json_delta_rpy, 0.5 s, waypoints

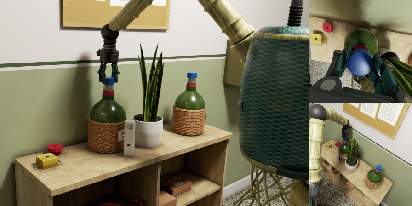R 764 -473 368, 1 0 -100, -79 -61 -1, 57. Camera 490 1202 667, 2 -97 -24, -100 -3 5

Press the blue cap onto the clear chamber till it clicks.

{"arm": {"position": {"x": -0.2, "y": 0.4, "z": -0.5}, "rotation": {"roll": 0.0, "pitch": -0.1, "yaw": 0.0}, "grip": 0.69}}
